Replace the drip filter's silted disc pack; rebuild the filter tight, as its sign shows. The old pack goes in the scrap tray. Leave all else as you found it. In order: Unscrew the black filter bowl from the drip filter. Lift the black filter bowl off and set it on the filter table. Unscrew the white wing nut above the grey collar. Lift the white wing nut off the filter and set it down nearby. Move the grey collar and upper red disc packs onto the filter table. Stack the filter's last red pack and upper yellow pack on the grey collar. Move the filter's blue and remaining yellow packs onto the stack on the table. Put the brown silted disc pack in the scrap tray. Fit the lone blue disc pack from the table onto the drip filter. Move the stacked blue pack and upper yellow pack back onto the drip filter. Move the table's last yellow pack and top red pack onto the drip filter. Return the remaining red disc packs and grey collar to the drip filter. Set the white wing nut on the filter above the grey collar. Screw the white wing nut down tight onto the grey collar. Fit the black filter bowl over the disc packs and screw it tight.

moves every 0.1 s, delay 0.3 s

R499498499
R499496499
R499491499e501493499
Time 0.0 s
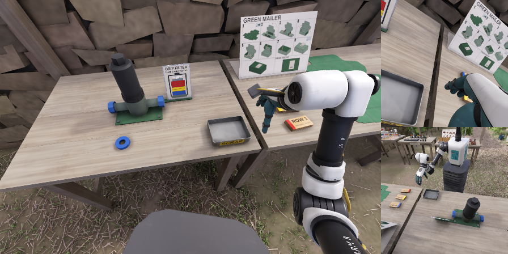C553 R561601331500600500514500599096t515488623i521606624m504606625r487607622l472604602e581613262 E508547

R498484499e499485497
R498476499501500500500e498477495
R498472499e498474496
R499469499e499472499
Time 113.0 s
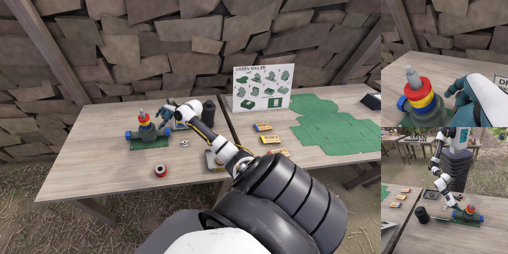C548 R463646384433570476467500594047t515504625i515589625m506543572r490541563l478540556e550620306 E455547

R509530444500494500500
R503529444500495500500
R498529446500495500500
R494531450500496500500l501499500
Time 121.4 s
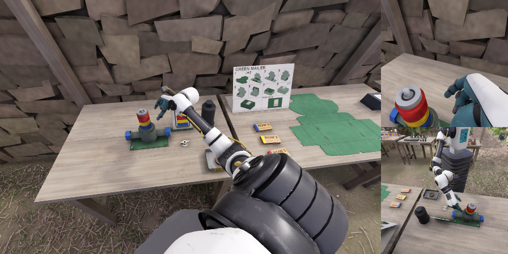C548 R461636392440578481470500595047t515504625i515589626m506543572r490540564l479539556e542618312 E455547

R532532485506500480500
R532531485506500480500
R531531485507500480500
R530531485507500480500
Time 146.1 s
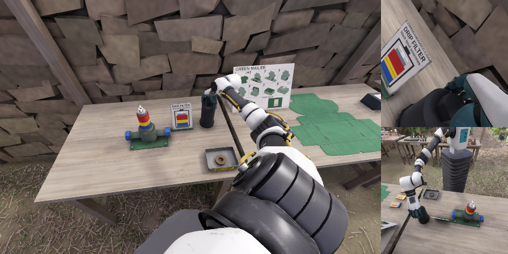C548 R530645419500600500439500579074t515505625i522595625m504594625r487588622l472589609e566594323 E455547

R481436492500497500500t500524499m501492500r501499500
R481437492500497500500
R481437492500497500500t501527497i499483500r500498500
R481438492500497500500t502535495i499479500m500489499r500497500
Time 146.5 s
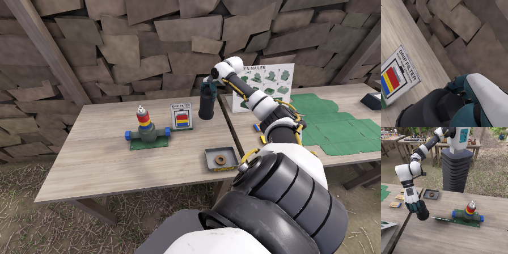C548 R526624417500600500438500578075t516505625i521595625m504594625r487587622l472589609e571585325 E455547

R481438492500497500500t502543492i499474499m500487499r500496500
R480439492500497500500t502541493i499475500
R476440491500497501500t502539493i498476499r500497500
R470443489500496500500t502538494i498477500m501488499
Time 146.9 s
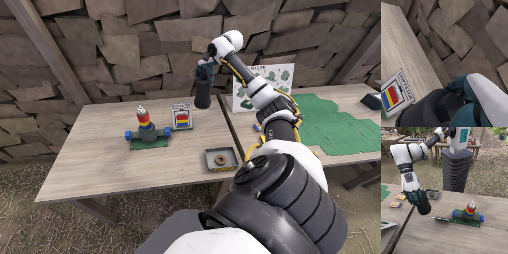C548 R518600415500600500435500576075t515504625i522594625m504594625r487587622l472589609e566581330 E455547

R463450486500495500500t502535495i499478500m501489499
R455457483500494500500t501532496i499479500r501498500
R449469481500493500500t501530496i499480500m501490499
R444480480500492500500t501529497i499481501
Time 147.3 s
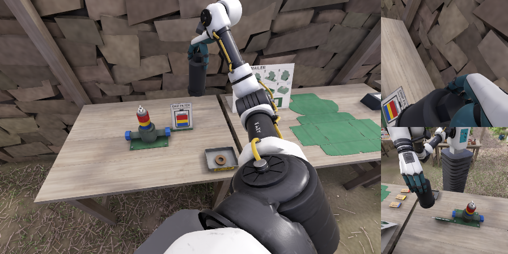C548 R510578412500600500432500573074t515505625i521594625m503594625r487587622l472589609e549579337 E455547

R443491479500492500500t501528497i499482500m501491499
R442498479500491500500m501492500
R442505479500491500500t501527498
R442511479500492500500i499483501r500499500
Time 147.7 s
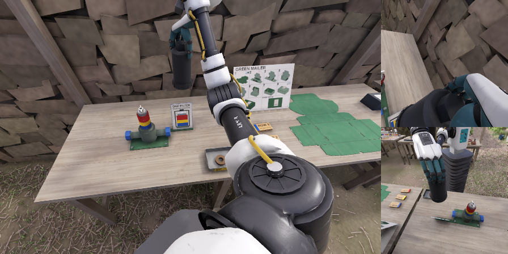C548 R491566406500600500425500566074t515504625i521594625m504594625r488587622l472589609e525575340 E455547

R445518480500492500500t500526498i498484501
R446523480500492500500t501527498
R449529481500493501500t501529497i498482500m501491499r500498500
R455530483501494501500t501531496i499480500m501490499r500497500
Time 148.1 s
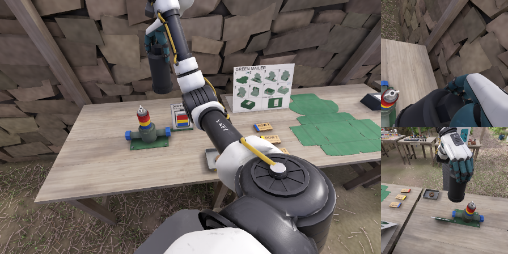C548 R469568398500600500418501557075t515504625i522594625m504594625r488587622l472589609e507577336 E455547

R464527486501495500500
R475519490500496500500t501531497i499481500r500498500
R487509494t501530497i499482500m501491500r500499500
Rt501528497
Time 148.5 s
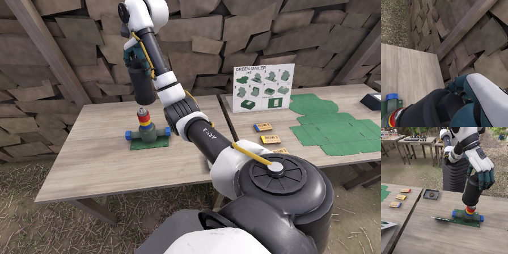C548 R449579392500600500413500549075t515504624i521594625m504594625r487587622l472589609e496584329 E455547

hold
Rt501527498i499483501m501492500
R500498498t501526498i498484501
R500505497501500500500
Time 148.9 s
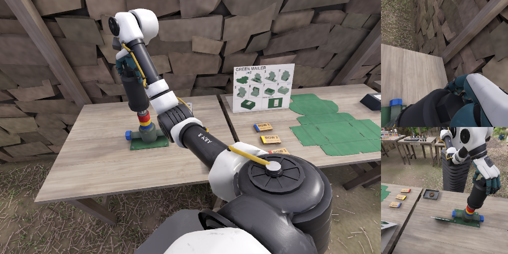C548 R442585389500600500411500546075t515504624i521594625m504594625r487587622l472589609e492586326 E455547

R501516497501500499500t501528497i498483500
R501528497t501529497i499482500m501491499r501498500
R501537498501500499500i499481500
R500542498i499482500
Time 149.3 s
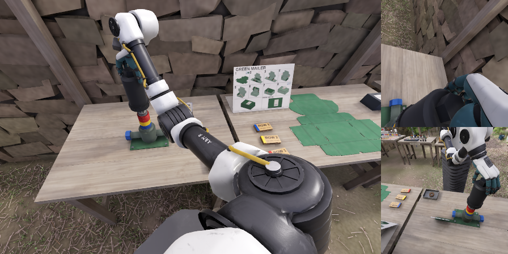C548 R442585389500600500411500546075t515504624i521594625m504594625r487587622l472589609e492587326 E455547

R500543498t501528498
R500541498t501527498i499483501
R501539499t500526498i499484501m501492500
R501531499
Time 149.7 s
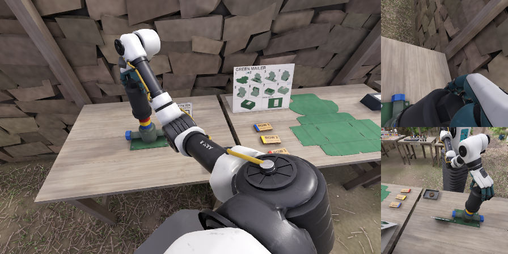C548 R442599389501600501411501546075t515504624i521594625m504594625r488587622l472589609e496596323 E455547

R500522499t501527498i498483501
R500514498t501528497i498482500
R500512498t501529497m501491499
R500507498t501530497
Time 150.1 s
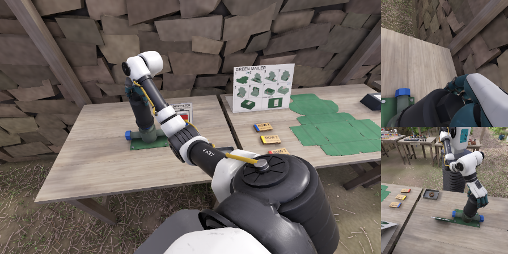C548 R442615389501600501411501546075t515504624i521594625m504594625r488587622l472589609e499603319 E455547

Rt501529497
Rt501528498
Rt501527498i499483501m501492500
Rt501526498i499484501r500499500
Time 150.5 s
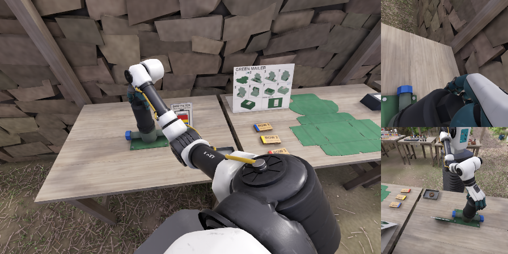C548 R442621389501600501411501546075t515504624i521594625m504594625r488587622l472589609e500606317 E455547

R500498499500502500500
R500499499500511500500t501528498
R500499498500523500500i498483501
R499499498500537500500t501529497i498482500m500491500
R499499498500547500500t501530497r500498500
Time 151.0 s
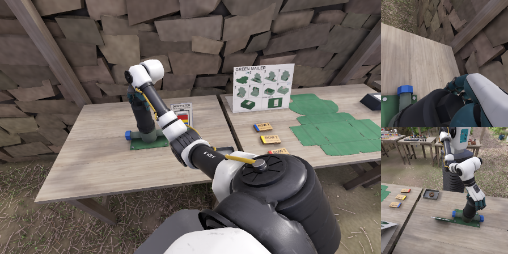C548 R442621389501600501412501547075t515504624i522594625m504594625r488587622l472589609e500606317 E455547

R499499498500553500500t502533496i498480500m500490500
R499499498500556500500t502532496i498481500
R499499498500557499500t502531497m501491500
R499499499500555499500t502530497i499482500
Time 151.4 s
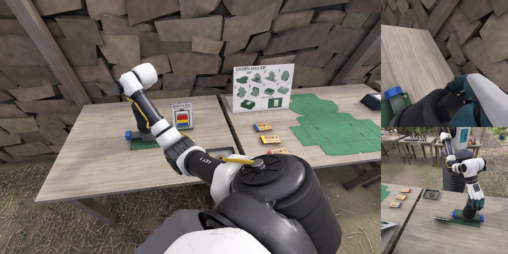C548 R442621389501600500440500580075t515504624i521594625m504594625r487587622l472589609e495609311 E455547

R499499499500550499500t502528497
R500499498501541500500i499483501
R500498498501524500500t502528498m501492500r500499500
Rt501527498
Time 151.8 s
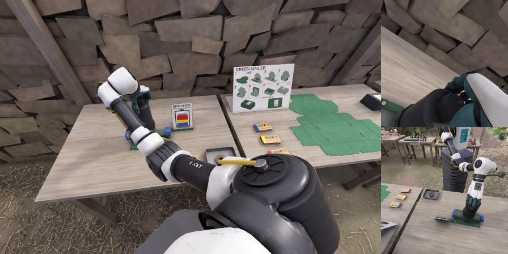C548 R442621389501600499510501600075t515504624i521594625m504594625r487587622l472589609e483604305 E455547

hold
Rt502529497i498482500m501491499r500498500
R500499499t501527498i498484500m501492499
Rt500512500i499493501m500496500r500499500
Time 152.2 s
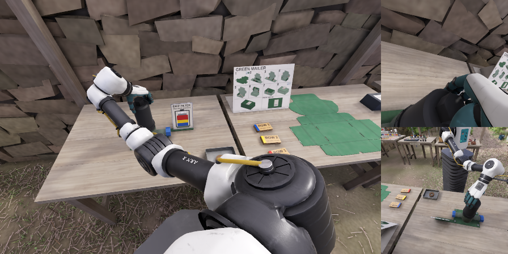C548 R442621389500600500546500589075t515504624i521594625m504594625r487587622l472589609e478598306 E455547

R500499498t500499500i500501500m500501500r500501500
R500498498t500497500i500503500m500503500r500503500l500502500
R500497498501500500500t500496500i500504500m500505500r500505500l500504499
R501497502t500491500i500506500m500507500r500511500l500509496
R502497507t500493500i500503500m500503500
R496497518500494500500t500497500i500499500m500499500
R485498529500485500500i500497500
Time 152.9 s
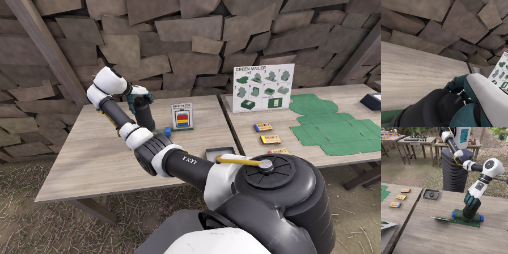C548 R442621389500600500546500589083t515500624i521598625m504598625r487591622l472592608e478598306 E455547

R482498537500479500500
R488498540501477500500t500509502
R502498537501477500500t496511502
R513498531501476501500t493512502
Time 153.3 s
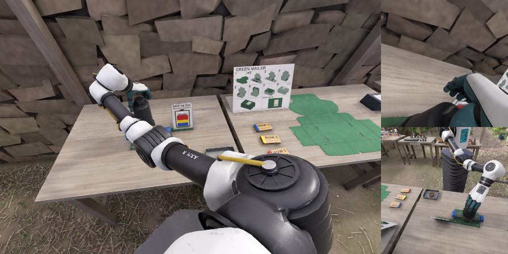C548 R438621397500600500535500594096t517487623i521598625m504599625r487599622l473595607e477593310 E455547

R522498518500476500500t489508501
R527500504500476500500
R524500488500475500500t487496499
R517500475501475500500t491492498
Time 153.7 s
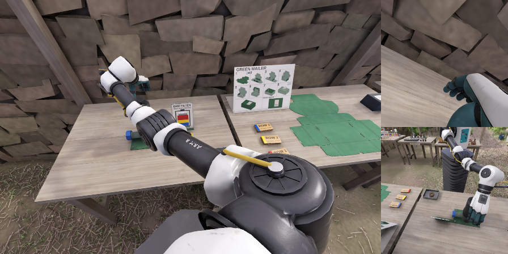C548 R439621411500600500505500600082t524501625i521598625m504599625r487599622l473596607e480584318 E455547

R508499466501482500500t495489498
R501500462500491500500t500488498
R489500465t505489499
R478499470t509491500
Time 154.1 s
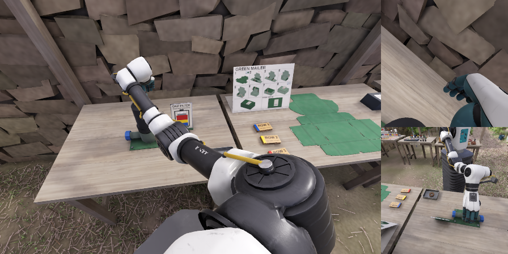C548 R446621406500600501474499596079t507505625i521598625m504599625r487599622l473596607e490597317 E455547

R469498481t513496501
R464498493t516503503
R466498508t514509504
R471498521t508513504
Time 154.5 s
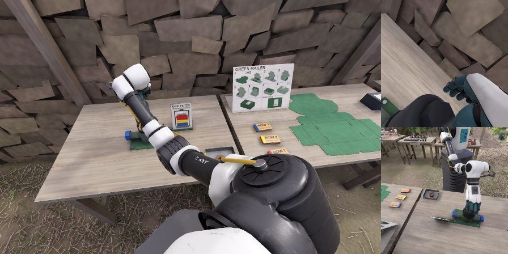C548 R442622395500600501469499595096t503486621i521598625m504599625r487599622l473596607e490606311 E455547

R483499531t503515504
R495498535t498515503
R510498533t495511502
R522497527t493506501
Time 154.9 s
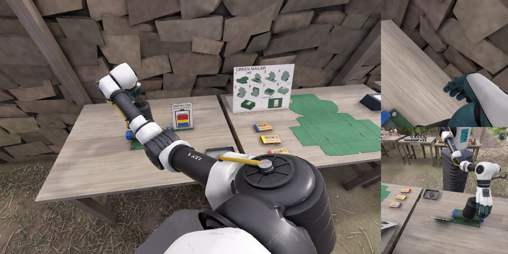C548 R430622398500600500469500595095t523488623i521598625m504599625r487599622l473596607e483598312 E455547

R531498516t490501500
R536498505t488497499
R534499490t488492498
R529500478t491487498
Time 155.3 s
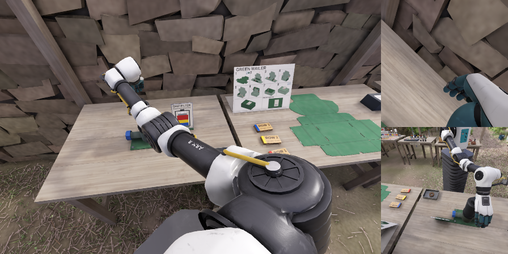C548 R434622410500600500470500595079t524505626i521598625m504599625r487599622l473596606e483587318 E455547

R518499468t496484498
R505499463t502484498
R490499464t506487498
R478499470t510491499
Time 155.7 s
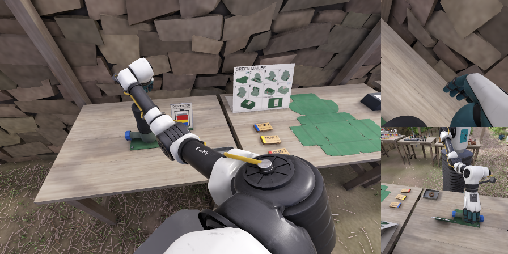C548 R446622406500600501469499595079t508504625i521598625m504599625r487599622l472596606e491598317 E455547

R469498482t513497501
R464498494t513503502
R465497508t512509503
R471498521t506513504
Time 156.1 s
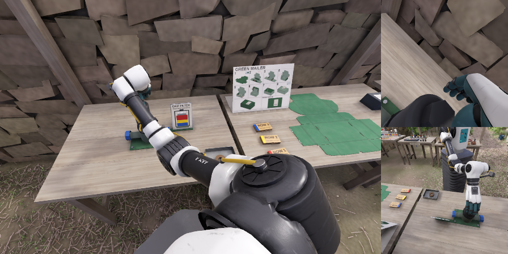C548 R442623395500600501469499595096t506485621i521598625m504599625r487599622l472597606e491607311 E455547

R481498529500495500500t500513503
R490498532501486500500t496512502
R502498528501479500500t494510502
R513498523501477500500
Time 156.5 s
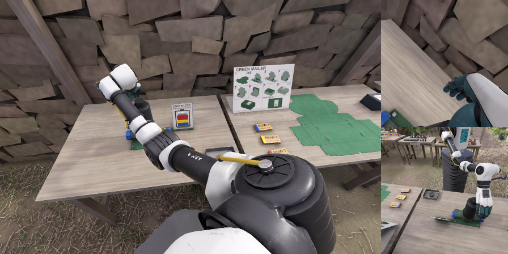C548 R430623398500600500469500595095t523489623i521598625m504599625r487599622l472597606e483598311 E455547

R523499511501476500500t490501500
R528500499501476500500t487495499
R527501483500476500500t489490498
R523501470500476499500t493484498
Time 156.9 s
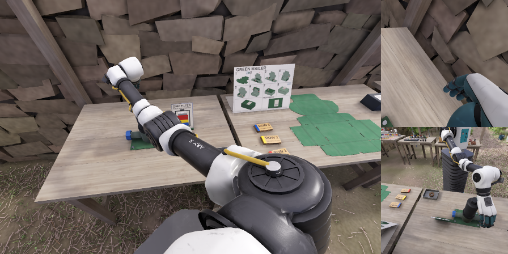C548 R431623408500600500445500584078t523505626i521598625m504599625r487599622l472597606e484587319 E455547

R518501455500476499500t499480498
R513502445500477500500t505481498
R508503453499483500500t510486498
R504501476499492500500t509494499
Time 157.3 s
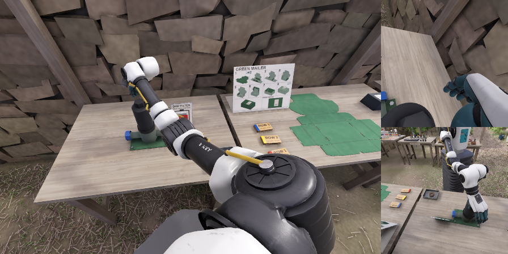C548 R439623402500600501422499562078t504505624i521598625m504599625r487599622l472597606e494596320 E455547

Rt505503501
R500500500t502506502
Rt501506502
Rt500504501
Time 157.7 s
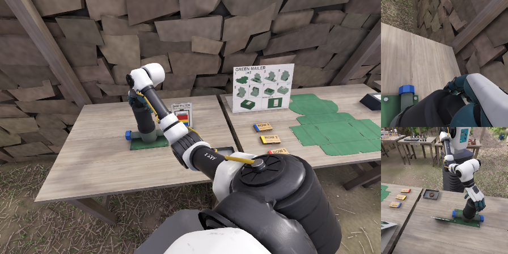C548 R442624389500600501411499546095t514488622i521598625m504599625r487599622l472597606e501607317 E455547

hold
hold
R500498498
R500498498
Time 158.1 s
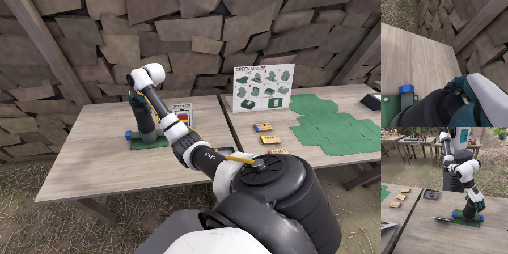C548 R442624389500600500411500546088t515495624i521598625m504599625r487599622l472598606e502607316 E455547

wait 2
Rt500508500i500491500m500492500r501493500l500495502
Rt500512500i500488500m500488500r501489500
R500498498500501500500t500503500i500499500m500501500r500494499
R501498498500503500500t500506501i500496501m500499500
R502498498500509500500t501524501i499488502m500496500
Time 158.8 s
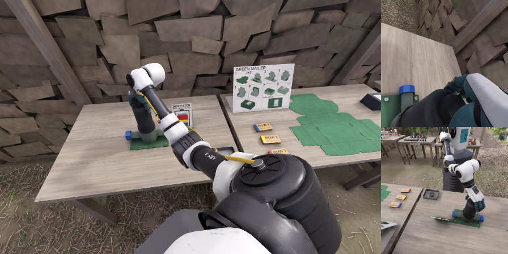C548 R442624389500600500411500546080t515500625i521595625m504595625r487595622l472594607e502607317 E455547

R501498498500516500500t502540497i499478501m500489500r500501500
R500498499500521500500t503540495i499476500m500487499
R499498499501522500500t505539494i498474499m500484499r500498500l500501500
R500498500501522500500t507538494
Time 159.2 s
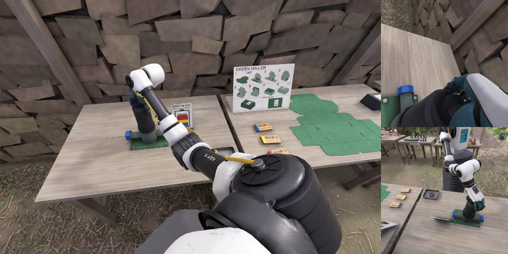C548 R442624388500600500415500553075t513505625i522595626m504596625r487591621l473590609e501608316 E455547

R500498500500522500500t508538494
R501498499500523500500t510539494r500493500l500501500
R501498499500522499500
R501498499501518499500t515540494i495476499r500495500
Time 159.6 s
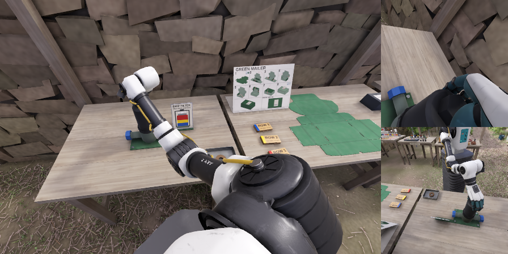C548 R442624389500600500433499574074t511505625i523594626m505596625r487591621l473591609e498610312 E455547

R501498499500495500500t519540494m498485499
Rt524540494i492477499
hold
R500498498t519541493i493475499r501502500
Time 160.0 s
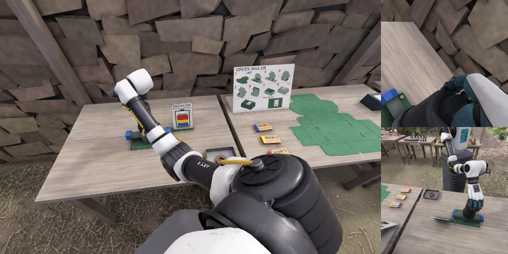C548 R442624388500600501450499586072t503506624i527592626m506595625r487590621l473590609e494611308 E455547

hold
Rt512525499i496485501m499491500r501501500l500501500
Rt502504500i499497500m500498500r500498500l500501500
Rt500498500i501502500m501502500r499500500l500502499
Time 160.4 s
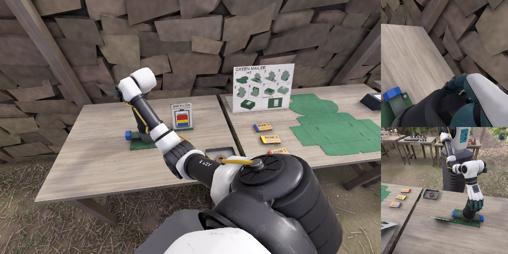C548 R442624388499600500440500580073t511505625i525593626m504595625r486590621l473590609e496611309 E455547

Rt501496500i500504500m500503500r499502500l500503499
Rt502492500i499508500m500507500r500511500l500508497
Rt504486498i497508499m500510500r501514500l499513494
R500493498i497507498m500507500r501510500
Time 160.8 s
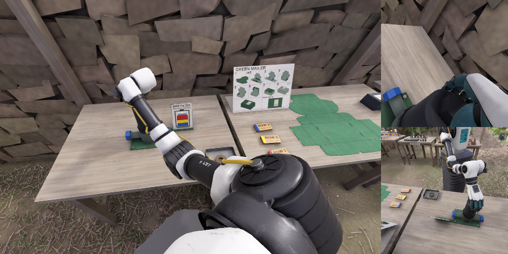C548 R442624388499600500441500581078t509503625i526595625m504597625r486590621l473590609e496611309 E455547

R500479499t503493499i497504499r501506500l499507496
R500464499t502497500r500504500
R502454498
R508454496499501501500t501499500r500501500
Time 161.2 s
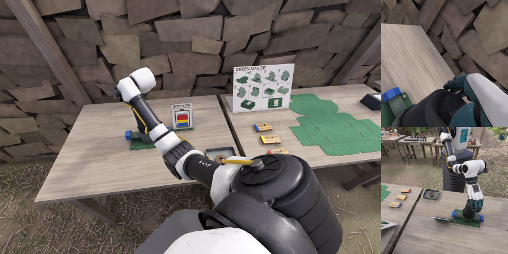C548 R442623388499600500442500582096t513490623i523604624m504606625r487604621l473601604e495611309 E455547

R522463493498504504500
R537474490496507506500
R551483487495510508500
R557487485494511509500
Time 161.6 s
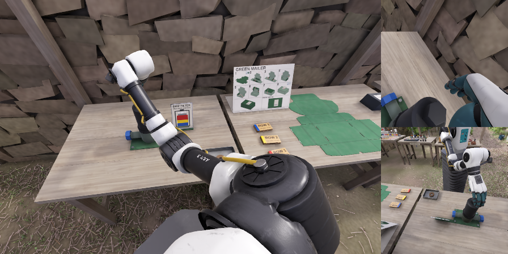C548 R444607388498600499443500582096t515488623i522606624m504606625r487607621l473601604e493605313 E455547

R559489484494512510500
R555489485495511510500
R544490487496509508500
R531492489497506506500
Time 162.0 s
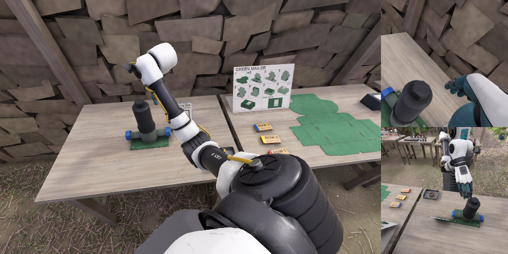C548 R463601383487599494455499589096t515488623i522606624m504606625r487607621l473601604e510609318 E455547

R515495492
hold
R499499499
hold
